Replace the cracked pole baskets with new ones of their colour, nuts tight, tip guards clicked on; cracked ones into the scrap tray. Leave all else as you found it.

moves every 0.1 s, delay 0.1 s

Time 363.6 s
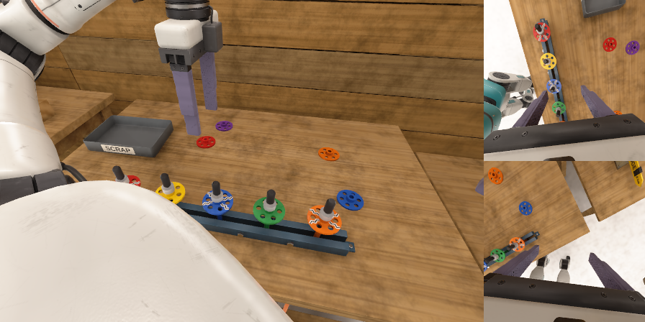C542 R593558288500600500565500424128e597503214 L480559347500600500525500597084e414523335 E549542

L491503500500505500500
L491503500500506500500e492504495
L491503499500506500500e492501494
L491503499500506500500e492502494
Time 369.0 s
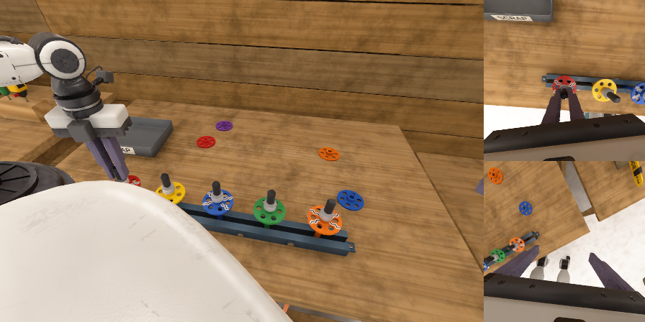C542 R593558288500600500566500424128e597503213 L427594344500600500600500502017e382522284 E549542

L503472504
L508485515500503500500
L514502525499506500500
L517521529500507500500
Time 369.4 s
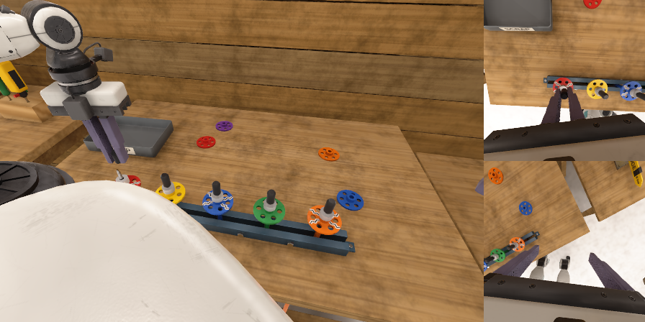C542 R593558288500600500566500424128e597503214 L429585347500600500600500500017e382522289 E549542

L516535527501506500500
L514541524501505500500
L513543522501505500500
L512545520501504500500
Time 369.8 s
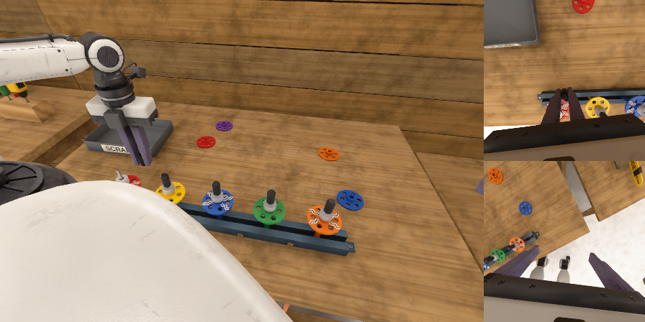C542 R593558288500600500566500424128e597503214 L437601360500600499599500489017e387524303 E549542

L510546516501503500500
L506544511501503500500
L503540507
L501529503
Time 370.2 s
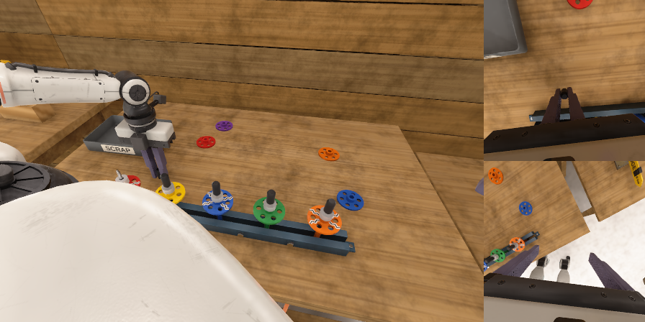C542 R593558288500600500566500424128e597503213 L440618366499600500599501485017e392527314 E549542

L501517501
L500507500
hold
hold
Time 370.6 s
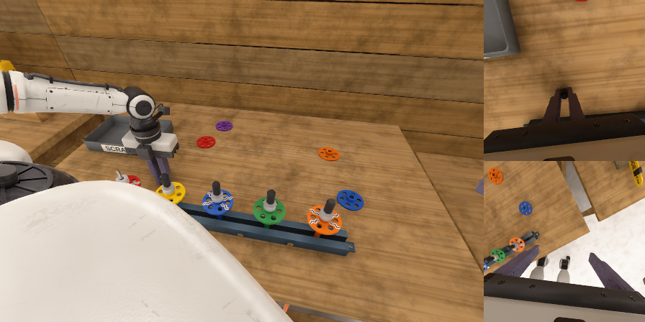C542 R593558288500600500565500424128e597503214 L441627367500600500599501484017e394528317 E549542

L500500500499500500527
hold
hold
hold
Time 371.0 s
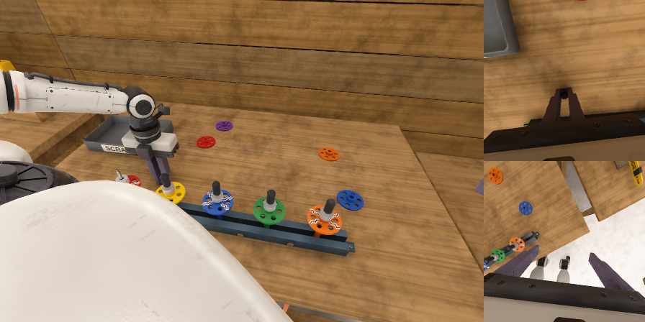C542 R593558288500600500565500424128e597503214 L441627367500600500599500485017e394528317 E549542

hold
hold
L500493500500501500500
L500479500500503500500e495500493
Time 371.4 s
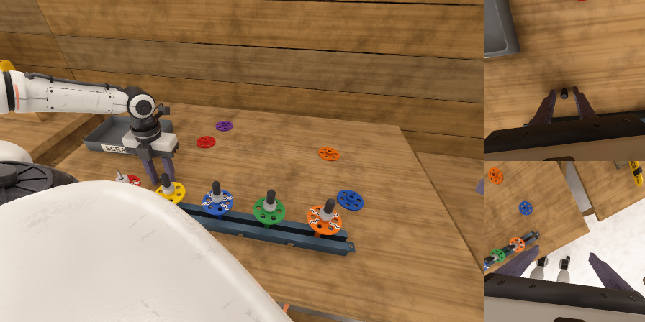C542 R593558288500600500566500424128e597503214 L441627367500600500599500484044e394529317 E549542

L499464499501504500500e491499487
L498452497500505500500
L495449491500507500500
L491451484500508500500
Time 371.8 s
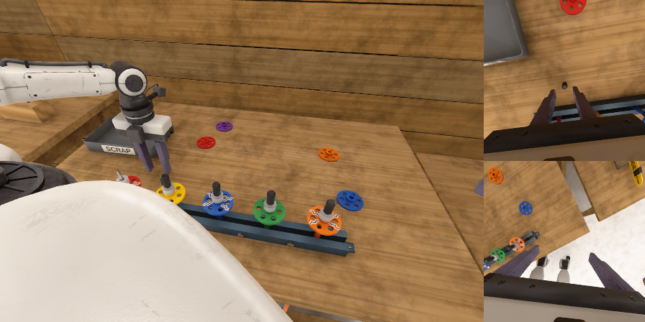C542 R593558288500600500566500424128e597503214 L440610366500600500597500477044e391528312 E549542

L485459474499507500500
L479471464499507500500
L477488460499508500500e485496455
L478506463499508500500
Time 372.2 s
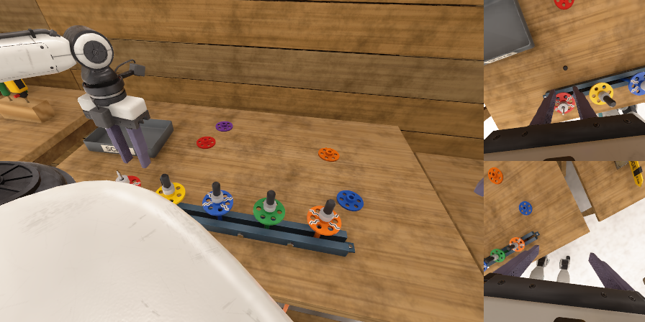C542 R593558288500600500565500424128e597503214 L432594353500600501594501466044e385524298 E549542

L485516474499506500500
L493517488
L498513497499501500500
hold
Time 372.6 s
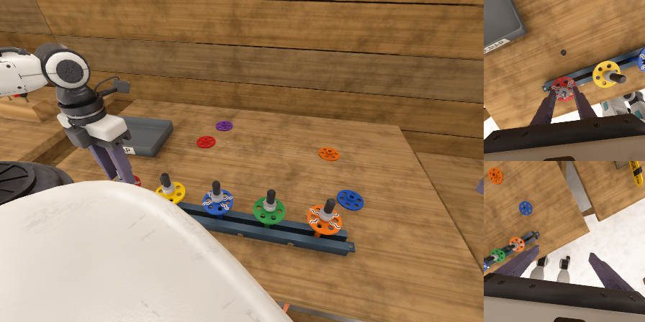C542 R593557288500600500566500424128e597503214 L427600344500600500591500460044e381523285 E549542

hold
hold
L500500500500500500460
L500500500500500500460
L500500500500500500460
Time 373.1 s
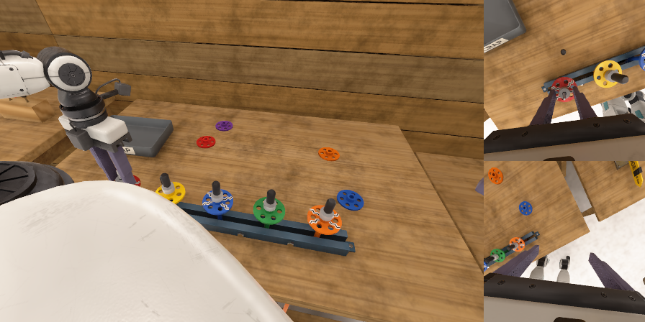C542 R593558288500600500566500424128e597503214 L427600344500600500591500459044e381523285 E549542

L500500500500500500463
hold
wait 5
L500500500500475500500
L500500500500451500500e501497501
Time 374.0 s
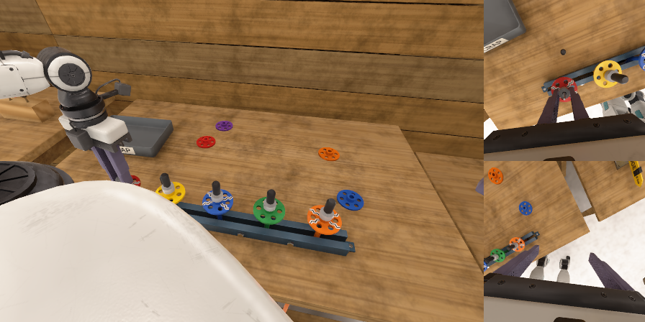C542 R593558288500600500566500424128e597503214 L427600344500600500591500459026e381523285 E549542

L500500500500443500500
L500500500500442500500
L500500500500442500500e501495500
L500500500500442500500
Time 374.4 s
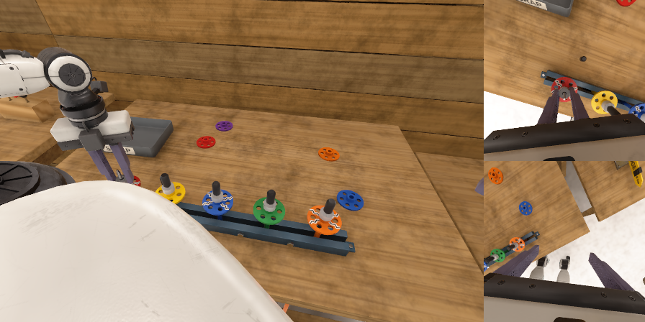C542 R593558288500600500566500424128e597503214 L427601344500600500593500537026e382521286 E549542

L500500500500442500500
L499500500500442500500e502494500
L499500500500441500500
L499500500500441500500
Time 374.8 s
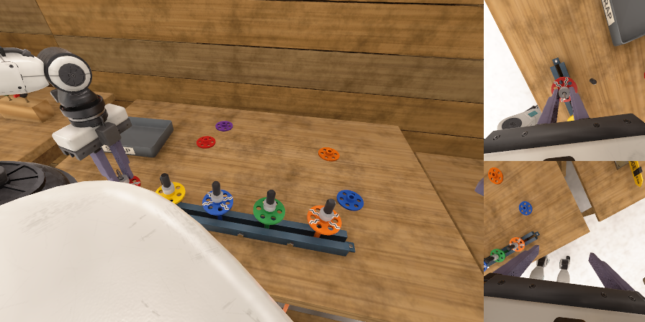C542 R593558288500600500565500424128e597503214 L427600344500600500531500595026e382518286 E549542

L499500500500442500500e502493500
L499500500500442500500
L499500500500442500500
L499500500500442500500e502493500
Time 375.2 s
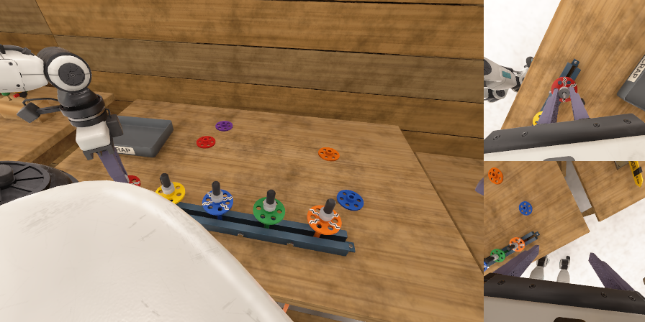C542 R593558288500600500566500424128e597503214 L427600344500600500446500584026e383515286 E549542

L500500499500442500500
L500500499500442500500
L500500499500442500500
L500500499500442500500e504492501
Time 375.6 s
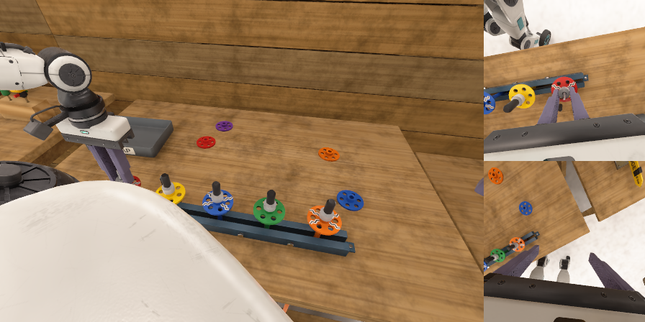C542 R593558288500600500566500424128e597503213 L427601344500600500401500512026e385511286 E549542

L500500499500442500500
L500500499500442500500
L500500499500442500500
L500500500500441500500e505490502
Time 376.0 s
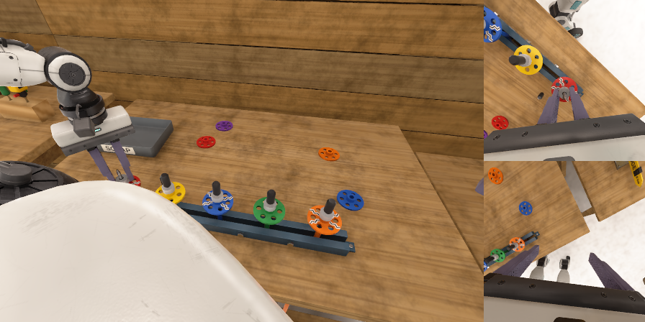C542 R593558288500600500565500424128e597503213 L427600344500600500428500431026e387506286 E549542

L500500500500441500500
L500500500500442500500
L500500500500442500500
L500500500500446500511
